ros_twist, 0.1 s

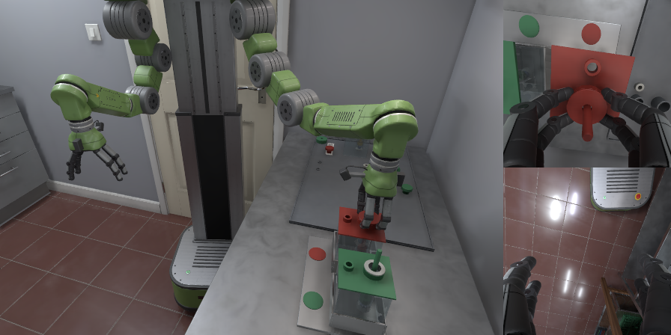R 373 -265 972, 0 0 -100, 0 100 0, 126, tips 18 -74 147, 18 74 147, -18 74 147, -18 -74 147. L 545 505 963, 0 0 -100, -99 13 0, 33, tips 19 25 146, 18 -25 146, -18 -24 145, -18 23 145. Base. Camera 1124 243 1454, -85 -4 -52, -4 100 -1

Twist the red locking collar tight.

right_twist: {linear: {x: 0.000, y: 0.000, z: 0.000}, angular: {x: 0.00, y: 0.00, z: 0.00}}
right_gripper: {position: 0.126}
right_thumb: {thumb_x: 0.000, thumb_y: 0.000, thumb_z: 0.000}
right_index: {index_x: 0.000, index_y: 0.000, index_z: 0.000}
right_middle: {middle_x: 0.000, middle_y: 0.000, middle_z: 0.000}
right_ring: {ring_x: 0.000, ring_y: 0.000, ring_z: 0.000}
left_twist: {linear: {x: -0.007, y: 0.003, z: -0.015}, angular: {x: -0.01, y: 0.01, z: -1.85}}
left_gripper: {position: 0.019}
left_thumb: {thumb_x: 0.000, thumb_y: 0.000, thumb_z: 0.000}
left_index: {index_x: 0.000, index_y: 0.000, index_z: 0.000}
left_middle: {middle_x: 0.000, middle_y: 0.000, middle_z: 0.000}
left_ring: {ring_x: 0.000, ring_y: 0.000, ring_z: 0.000}
cmd_vel: {linear: {x: 0.000, y: 0.000}, angular: {z: 0.00}}
